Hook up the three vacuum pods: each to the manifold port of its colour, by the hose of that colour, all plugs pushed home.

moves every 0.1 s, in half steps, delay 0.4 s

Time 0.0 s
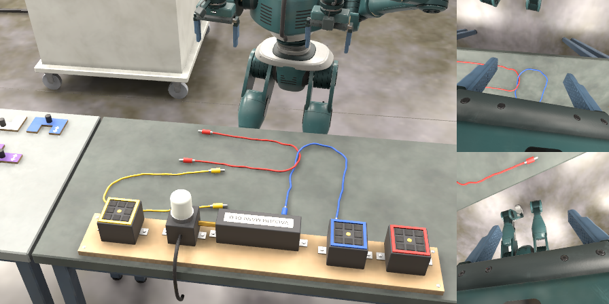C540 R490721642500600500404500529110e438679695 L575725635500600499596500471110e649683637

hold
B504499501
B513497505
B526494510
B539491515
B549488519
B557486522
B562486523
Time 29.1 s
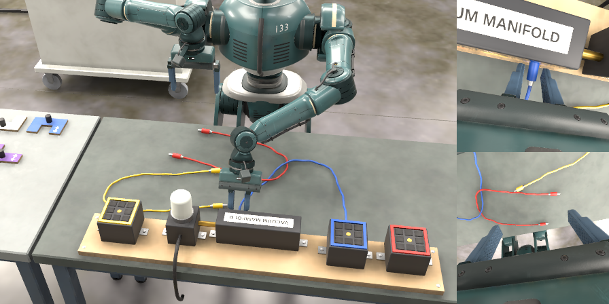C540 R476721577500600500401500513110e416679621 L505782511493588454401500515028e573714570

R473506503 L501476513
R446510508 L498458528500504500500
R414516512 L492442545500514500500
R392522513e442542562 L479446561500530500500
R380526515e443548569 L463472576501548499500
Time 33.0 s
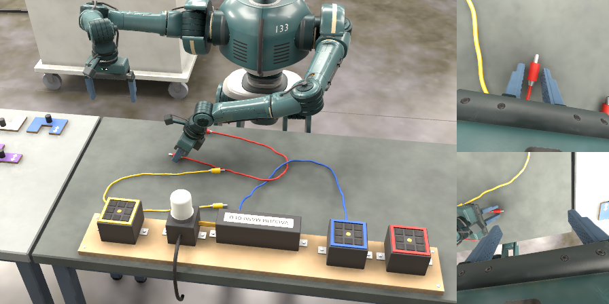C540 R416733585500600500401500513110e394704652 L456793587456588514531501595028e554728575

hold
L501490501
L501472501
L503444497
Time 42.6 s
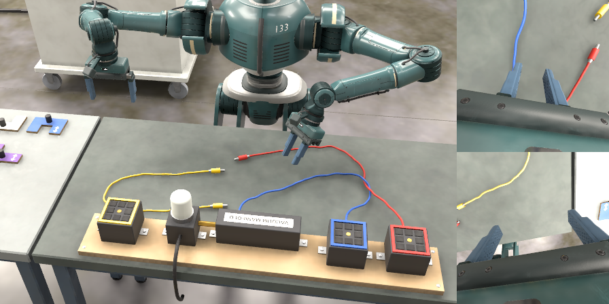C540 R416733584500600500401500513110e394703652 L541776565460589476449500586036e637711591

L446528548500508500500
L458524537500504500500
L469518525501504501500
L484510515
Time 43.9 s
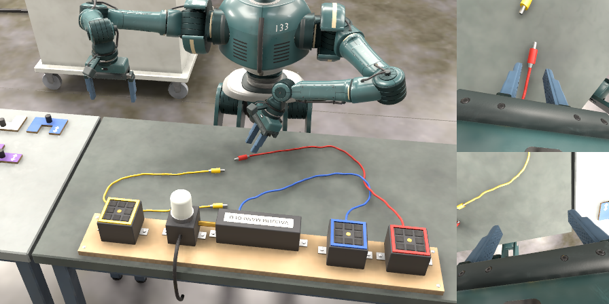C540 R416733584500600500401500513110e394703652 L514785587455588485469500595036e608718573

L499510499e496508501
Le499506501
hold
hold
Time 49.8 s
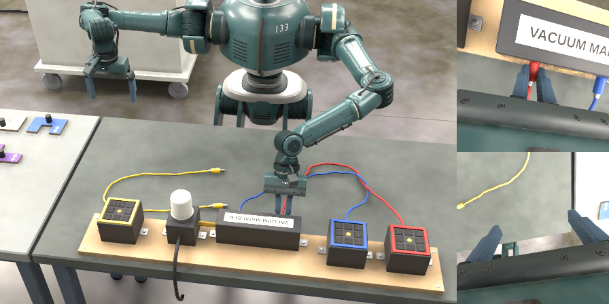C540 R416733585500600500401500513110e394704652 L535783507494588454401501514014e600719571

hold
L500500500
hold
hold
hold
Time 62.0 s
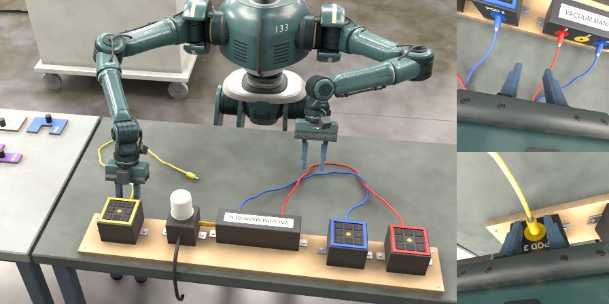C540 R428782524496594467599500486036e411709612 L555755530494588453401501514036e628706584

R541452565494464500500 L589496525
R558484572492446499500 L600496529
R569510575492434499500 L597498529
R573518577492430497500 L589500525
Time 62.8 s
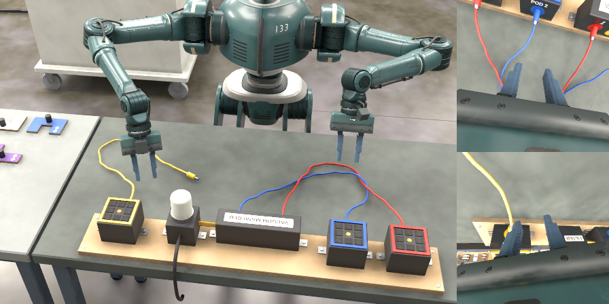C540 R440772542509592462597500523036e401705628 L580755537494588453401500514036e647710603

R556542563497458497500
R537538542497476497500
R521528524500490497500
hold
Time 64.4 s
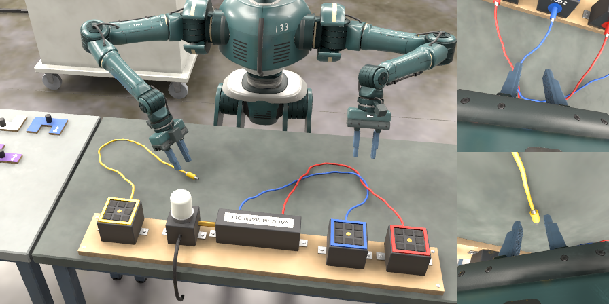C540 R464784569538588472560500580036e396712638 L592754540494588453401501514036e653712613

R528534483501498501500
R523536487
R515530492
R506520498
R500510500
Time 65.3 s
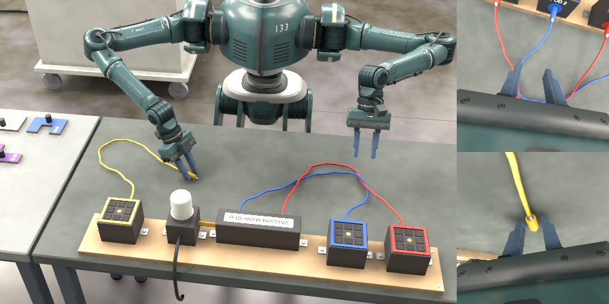C540 R470792565538588473559500581028e400714629 L592754540494588453401501514036e653712613

hold
hold
hold
hold
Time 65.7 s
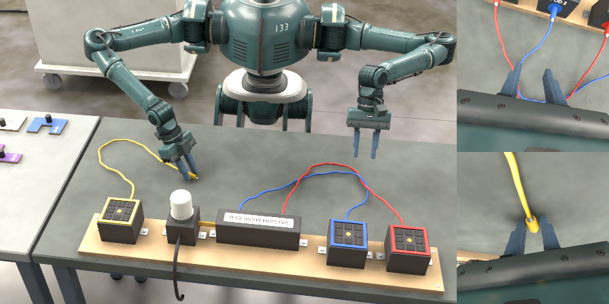C540 R470793565538588472559500581020e400714629 L592754540494588453401501514036e653712613

R499492499
R499474499
R503446497500502500500e500472506
R509422495500504500500e499466508
R527422479500516500500e512466484
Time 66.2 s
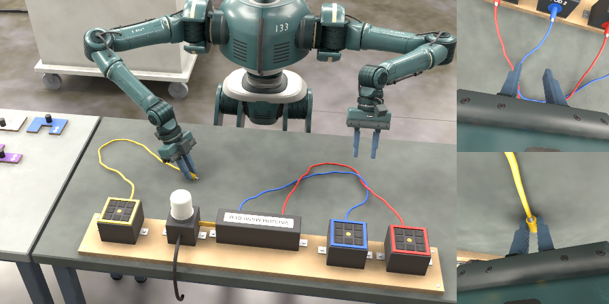C540 R470793565538588472559500581014e400714629 L592754540494588453401501514036e653712613

R557440455500534500500e533468444
R580466437500550500500e560466407
R592486426500558500500e582474390
R595496424499562499500e603480387
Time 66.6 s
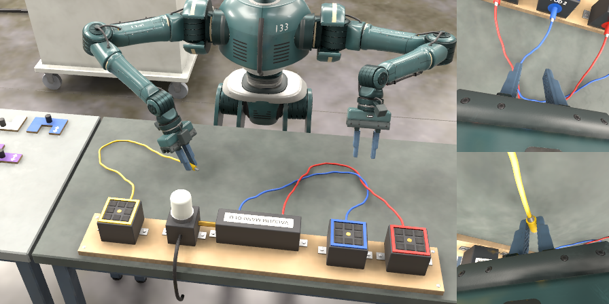C540 R471781564537588471561500579014e399710630 L592754540494588453401501514036e653712613

R597498425499564499500
R595498427499564499500
R597500428499562499500
R589506432500558500500
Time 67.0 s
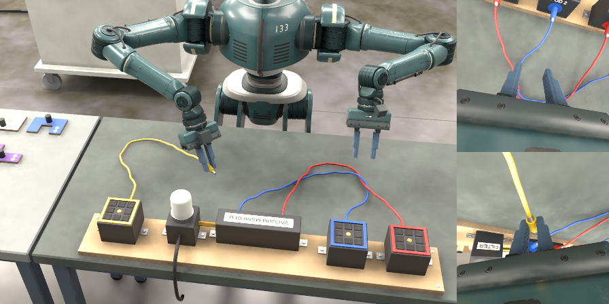C540 R488774551525589461585500553014e410704614 L592754540494588453401501514036e653713613

R578512434500550500500e628516451
R561520436500538497500
R539530441500524500500
R523534450500512500500
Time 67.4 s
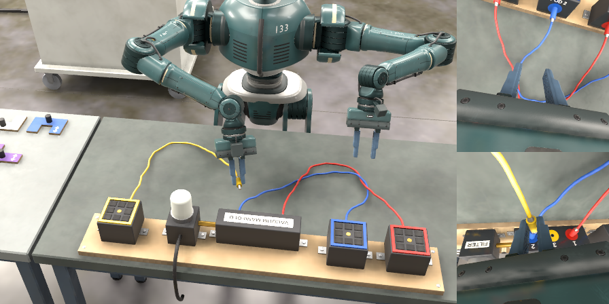C540 R508774536505588453599500512014e436703594 L592754540494588453401501514036e653713613

R514530461500506500500
R506522473
R502510487
hold
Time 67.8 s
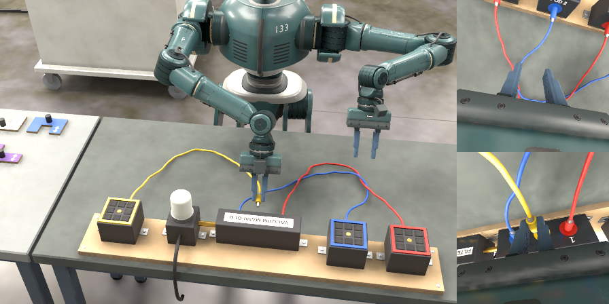C540 R519779523494588454599500487014e459708586 L592754540494588453401501514036e653713613

hold
R495500488
R493500477501500499500
R494500476
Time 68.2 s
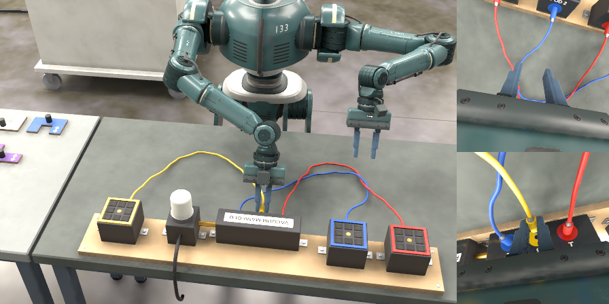C540 R521782519493588454599500486014e465713585 L592754540494588453401501514036e653713613

R496500480
R497500484
R497500487
R498500491
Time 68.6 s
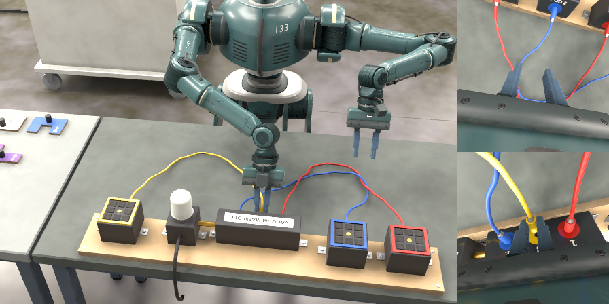C540 R520782516494589454599500486014e466714585 L592754540494588453401501514036e653713613

hold
hold
R495502486497500500500
R494500476
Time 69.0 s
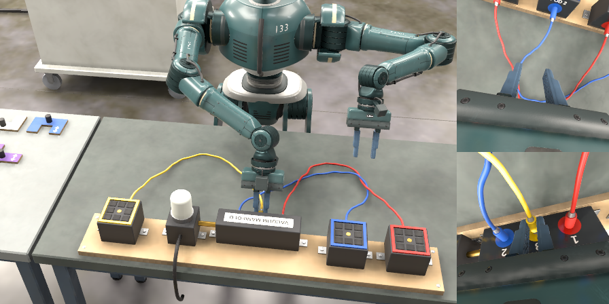C540 R520782513494589454599499486014e467715585 L592754540494588453401501514036e653713613

R492500470496500501500
R492500467
R491500463493500501500
R491500460490500501500
R492500467
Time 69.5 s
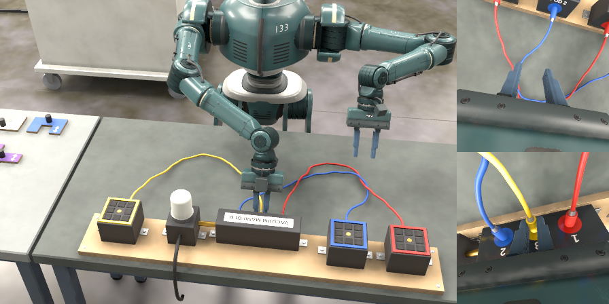C540 R520782512494589454599499486014e468715585 L592754541494588453401501514036e653713613

hold
hold
R492500467492500499500
R493500477493500498500
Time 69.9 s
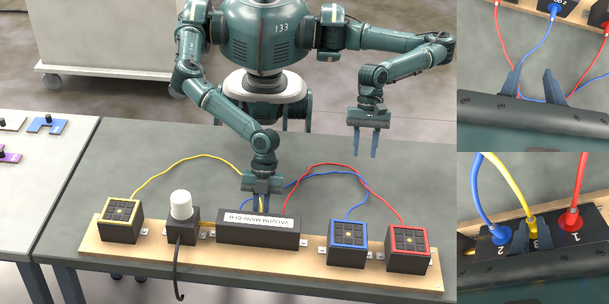C540 R519782510494589455599500486014e470716585 L592754541494588453401501514036e653713613

R495500488496500498500
R497500497
R499500501499500499500
R500500503
hold
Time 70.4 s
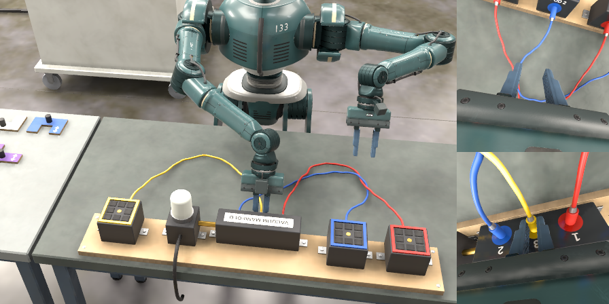C540 R519782510494589454599500486014e470716585 L592754541494588453401501514036e653713613

hold
R498500504500500500522
hold
hold
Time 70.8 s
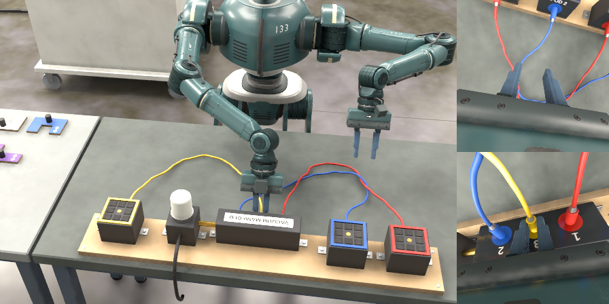C540 R519782510494589454599499486014e468716585 L592754540494588453401500514036e653713613

hold
hold
hold
R501492501500500500514
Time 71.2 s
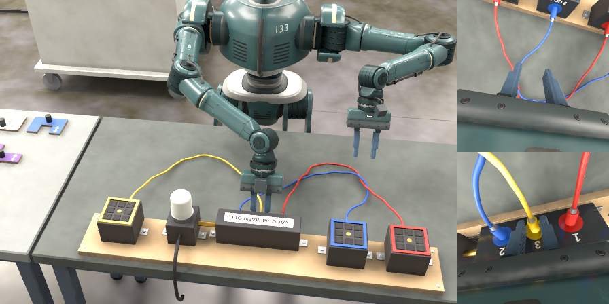C540 R519782511495588454599499487028e468716585 L592754540494588453401501514036e653713613

R502478509
R503458519
R505440530
R507428544
R510426560
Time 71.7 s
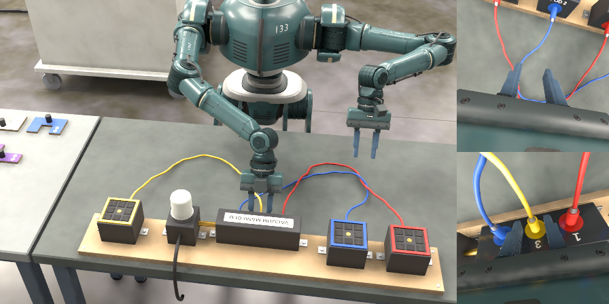C540 R519782511495589454599499486038e468715585 L592754540494588453401501514036e653713613

R512428574
R513430582e473438518
R513432582
R511442576
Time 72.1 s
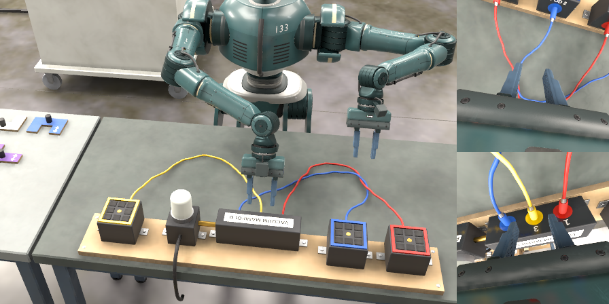C540 R520772516495588454599499487050e463707586 L592754540494588453401501514036e653713613

R509454561
R507468542
R506482524
hold
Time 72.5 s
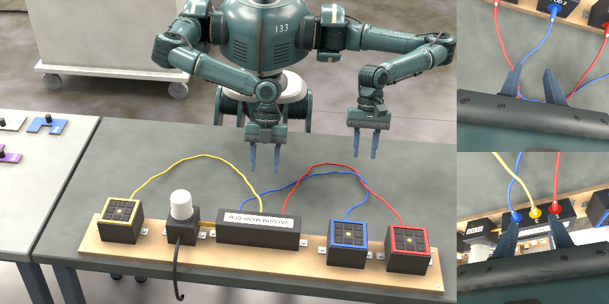C540 R523755533495588453599499487050e458695589 L592754540494588453401500514036e653713613

hold
R499500499
R500500500
hold
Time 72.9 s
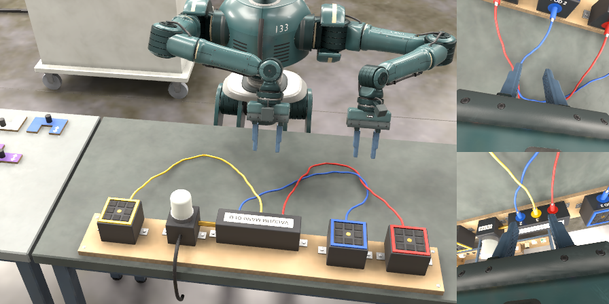C540 R524748543494588454599499486050e456689591 L592754540494588453401501514036e653713613

hold
hold
hold
hold
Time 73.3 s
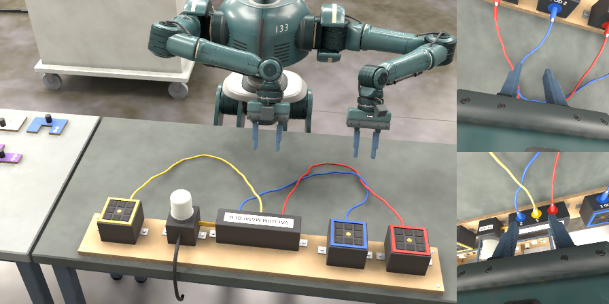C540 R524748543494589454599499486050e456689591 L592754540494588453401501514036e653713613

hold
hold
hold
hold
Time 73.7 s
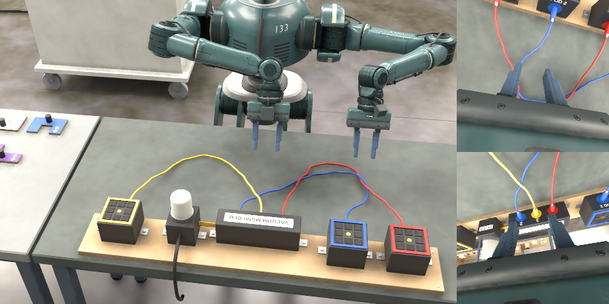C540 R524748543494589454599499486050e456689591 L592754540494588453401501514036e653713613

hold
hold
hold
hold
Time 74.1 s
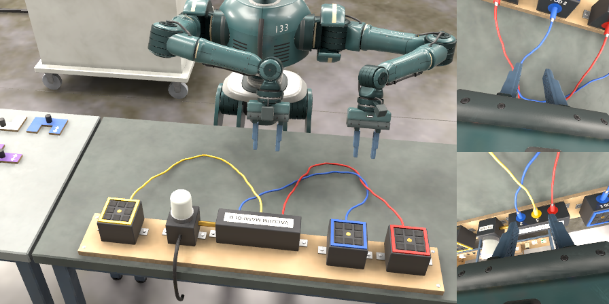C540 R524748543494589454599499486050e456689591 L592754540494588453401501514036e653713613

done
